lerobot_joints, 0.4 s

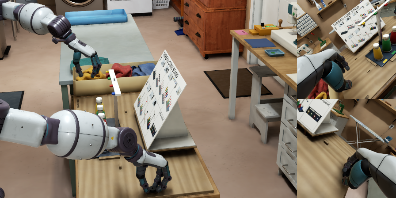R joints 122 66 -121 97 68 -30 33, 762 -421 33, 0 0 -100, 98 21 0, 16, tips 21 37 154, 34 73 155, 9 75 155. L joints 119 85 -97 134 61 -57 46, 571 328 186, 0 -1 -100, -98 21 -1, 36, tips 22 -30 154, 34 -86 155, 9 -86 155. Torso joints 442. Base. Camera 563 -1747 971, 13 90 -41, 99 -15 -2
{"right_j1.pos": 122.4, "right_j2.pos": 66.1, "right_j3.pos": -120.8, "right_j4.pos": 96.8, "right_j5.pos": 68.2, "right_j6.pos": -30.5, "right_j7.pos": 33.1, "right_grip.pos": 14, "right_thumb_x.pos": 21.0, "right_thumb_y.pos": 37.3, "right_thumb_z.pos": 153.7, "right_index_x.pos": 34.1, "right_index_y.pos": 72.6, "right_index_z.pos": 154.7, "right_middle_x.pos": 8.6, "right_middle_y.pos": 75.4, "right_middle_z.pos": 154.5, "left_j1.pos": 118.6, "left_j2.pos": 85.2, "left_j3.pos": -97.4, "left_j4.pos": 134.3, "left_j5.pos": 60.6, "left_j6.pos": -57.0, "left_j7.pos": 45.7, "left_grip.pos": 30, "left_thumb_x.pos": 21.6, "left_thumb_y.pos": -29.8, "left_thumb_z.pos": 153.5, "left_index_x.pos": 33.6, "left_index_y.pos": -86.1, "left_index_z.pos": 154.8, "left_middle_x.pos": 9.3, "left_middle_y.pos": -86.4, "left_middle_z.pos": 154.7, "t1.pos": 442.4, "forward.pos": 0.0, "left.pos": 0.0, "turn_left.pos": 0.0}

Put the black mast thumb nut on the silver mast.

{"right_j1.pos": 125.0, "right_j2.pos": 67.4, "right_j3.pos": -119.5, "right_j4.pos": 98.3, "right_j5.pos": 72.7, "right_j6.pos": -33.2, "right_j7.pos": 27.5, "right_grip.pos": 1, "right_thumb_x.pos": 22.2, "right_thumb_y.pos": 50.5, "right_thumb_z.pos": 150.6, "right_index_x.pos": 32.8, "right_index_y.pos": 66.3, "right_index_z.pos": 152.8, "right_middle_x.pos": 9.0, "right_middle_y.pos": 69.1, "right_middle_z.pos": 152.5, "left_j1.pos": 118.6, "left_j2.pos": 85.3, "left_j3.pos": -97.4, "left_j4.pos": 134.3, "left_j5.pos": 60.7, "left_j6.pos": -57.0, "left_j7.pos": 45.6, "left_grip.pos": 31, "left_thumb_x.pos": 21.5, "left_thumb_y.pos": -30.0, "left_thumb_z.pos": 153.5, "left_index_x.pos": 33.4, "left_index_y.pos": -86.7, "left_index_z.pos": 154.8, "left_middle_x.pos": 9.2, "left_middle_y.pos": -86.5, "left_middle_z.pos": 154.7, "t1.pos": 442.3, "forward.pos": -0.1, "left.pos": -0.1, "turn_left.pos": 0.0}
